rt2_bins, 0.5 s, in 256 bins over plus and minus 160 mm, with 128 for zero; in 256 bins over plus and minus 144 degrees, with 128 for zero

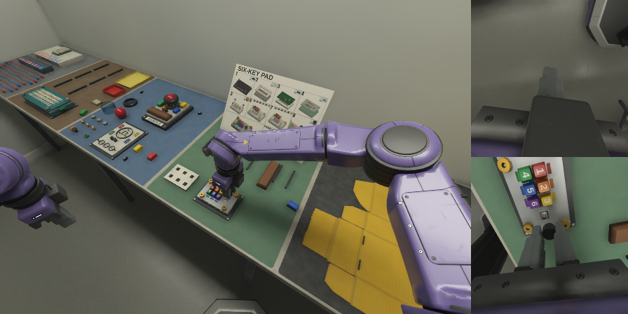R 472 31 77, 0 -1 -100, 85 -53 0, 19. L 331 441 151, 0 0 -100, -77 -64 0, 0. Base. Camera 129 3 638, 66 1 -75, 2 -100 0

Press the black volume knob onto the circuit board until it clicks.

0 128 131 122 128 128 128 220 128 128 128 128 128 128 255 128 128 128
